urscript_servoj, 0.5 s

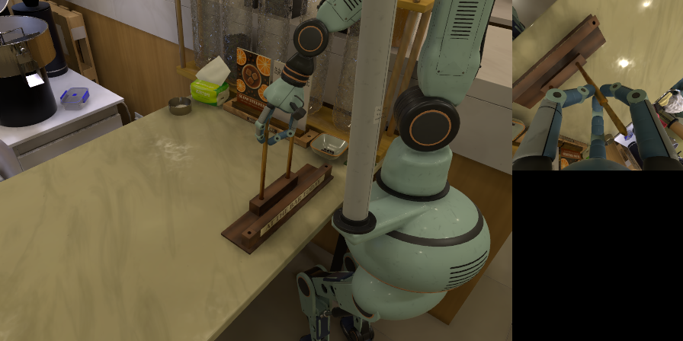R joints -54 -11 143 8 24 -2, 147 293 241, 4 36 -93, 66 69 30, 7, tips 0 -13 145, 11 6 145, -8 5 143. Torso joints 237. Base. Camera -519 661 749, 69 -36 -63, -43 -90 3
servoj([-0.9494, -0.1883, 2.4953, 0.1376, 0.4198, -0.0409])
rq_move(243)
set_thumb([0.000, -0.013, 0.145])
set_index([0.011, 0.006, 0.145])
set_middle([-0.008, 0.005, 0.143])
set_torso([0.237])
set_base([0.000, 0.000, 0.0000])

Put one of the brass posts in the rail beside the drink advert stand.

servoj([-0.9615, -0.2383, 2.4592, 0.1067, 0.5032, 0.0023])
rq_move(255)
set_thumb([0.000, 0.002, 0.137])
set_index([-0.005, -0.006, 0.134])
set_middle([0.006, -0.005, 0.133])
